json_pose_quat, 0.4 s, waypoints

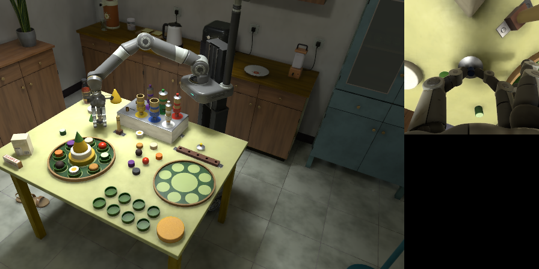R 708 -205 922, 2 6 -100, 32 95 6, 12, tips 0 -20 176, 30 111 168, 0 15 178, -30 113 167. Base. Camera 1183 1558 2133, -49 -63 -60, -82 56 8
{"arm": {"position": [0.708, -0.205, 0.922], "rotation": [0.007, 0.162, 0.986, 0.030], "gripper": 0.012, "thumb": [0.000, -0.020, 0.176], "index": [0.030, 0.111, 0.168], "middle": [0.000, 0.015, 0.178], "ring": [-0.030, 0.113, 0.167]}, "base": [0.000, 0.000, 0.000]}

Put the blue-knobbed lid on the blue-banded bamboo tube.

{"arm": {"position": [0.677, -0.181, 1.003], "rotation": [0.002, 0.161, 0.987, 0.029], "gripper": 0.000, "thumb": [0.000, -0.013, 0.173], "index": [0.030, 0.108, 0.170], "middle": [0.000, 0.004, 0.174], "ring": [-0.030, 0.104, 0.172]}, "base": [0.000, 0.000, 0.001]}
